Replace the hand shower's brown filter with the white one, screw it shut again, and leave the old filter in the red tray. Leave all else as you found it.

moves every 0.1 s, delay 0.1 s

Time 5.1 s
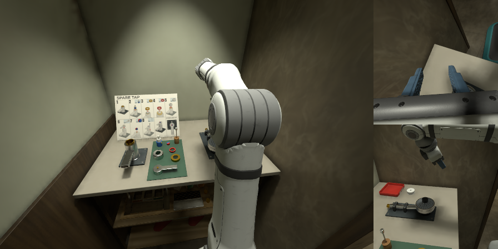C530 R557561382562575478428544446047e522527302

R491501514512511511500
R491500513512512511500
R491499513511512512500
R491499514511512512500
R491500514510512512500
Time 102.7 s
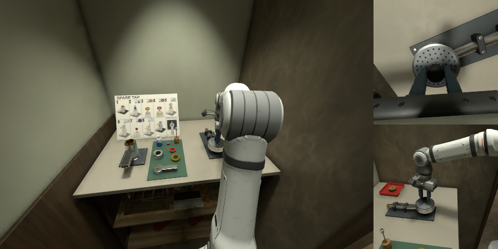C530 R544610398500600501527499596030e529530309

R501500500499557499500
R501500500499557500500
R501500500499557500500
R501500500499553500500
R501500500499534500500
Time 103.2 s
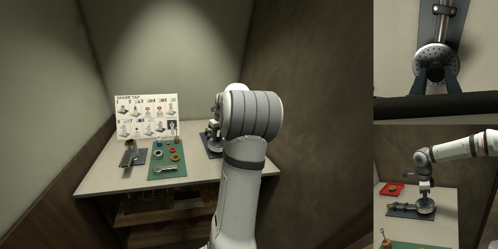C530 R544610398500600501596500527030e529530309

R501500500499513500500
hold
hold
R501500500500496500510
R501500500500489500500
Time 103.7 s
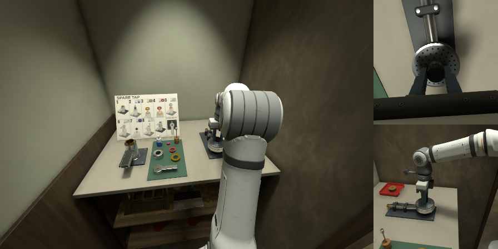C530 R544610398500600500600500507030e529530309

R501500500500471500500
R501500500500453501500
R501500500500444501500
R501500500500442501500
R500500500501442501500
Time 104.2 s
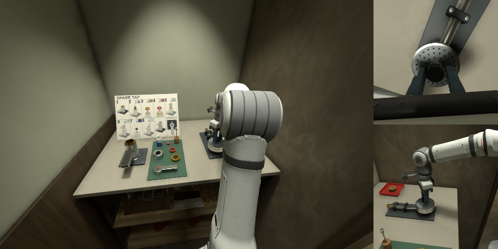C530 R544610398500600500573500568040e529530309

R499500500501443501500
R500500499501444501500
R500500500500443500500
R500500500500443500500
R500500500500443501500
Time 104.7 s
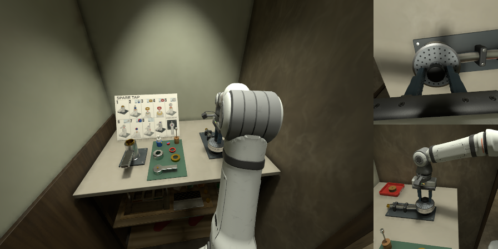C530 R544610398501600500480500598040e529530309

R500500500501444501500
R500500500501444501500
R500499500501443501500
R500499500500443500500
R500500500500443500500
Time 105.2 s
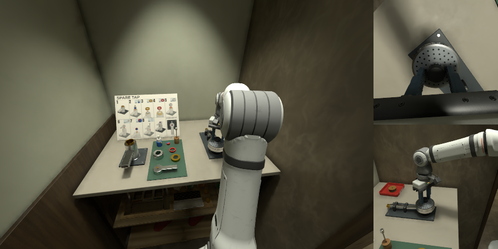C530 R544610398500600500406499534040e529530309

R500500500501443501500
R500500500501443501500
R500500499501443500500
R500500500500443500500
R500500500500444501500
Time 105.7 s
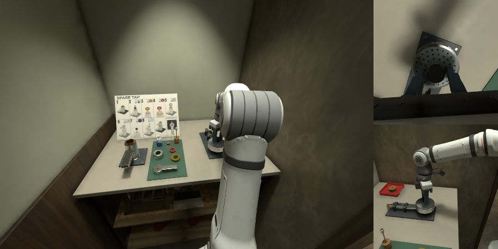C530 R544610398500600500422500437040e529530309

R500500500501444501500
R500500500501443501500
R500499500501443500500
R500500500501443500500
R500500499501443500500
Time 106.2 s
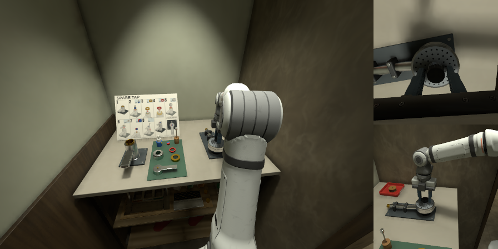C530 R544610398500600500513500401040e529530309

R500500500500444501500
R500499500500444501500
R500500500501448501460
R500500500501469500500
R500500500500497500500
